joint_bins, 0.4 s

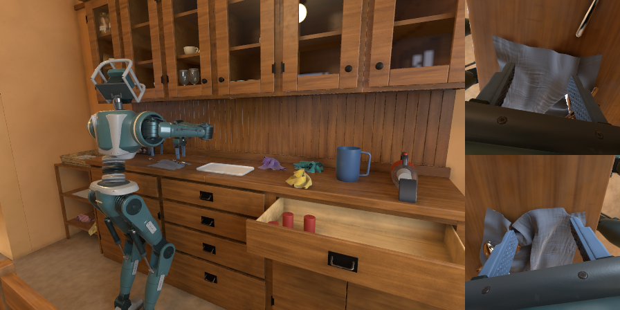R joints 82 23 -83 104 -96 96 152, 411 -43 267, 0 0 -100, -95 -31 0, 70. L joints 101 50 -106 116 93 -80 -26, 405 196 265, 0 -1 -100, 100 0 0, 70. Torso joints 436. Base. Camera -770 -1289 599, 80 56 -20, 57 -82 -3

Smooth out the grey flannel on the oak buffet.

134 110 132 86 129 131 140 163 127 111 135 92 136 122 109 162 128 128 128 128
